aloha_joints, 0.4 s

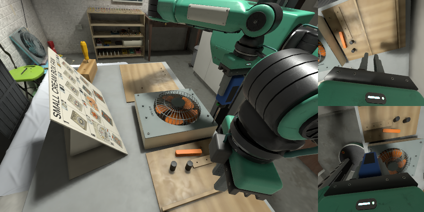R joints 100 -4 -85 93 -81 94 25, 441 169 1033, 1 1 -100, 95 -31 1, 42. L joints 91 43 -79 76 88 -102 -12, 696 332 1016, 0 0 -100, 71 70 0, 18. Torso joints 583. Base. Camera 882 344 1302, -48 -57 -66, -81 59 8
[1.594, 0.750, -1.382, 1.325, 1.532, -1.775, -0.217, 0.16, 1.746, -0.067, -1.479, 1.618, -1.409, 1.633, 0.442, 0.38, 0.583, 0.000, 0.000, 0.000]

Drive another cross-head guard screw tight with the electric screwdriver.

[1.594, 0.751, -1.382, 1.327, 1.532, -1.776, -0.215, 0.16, 1.748, -0.067, -1.474, 1.617, -1.404, 1.636, 0.441, 0.29, 0.583, 0.000, 0.000, 0.000]
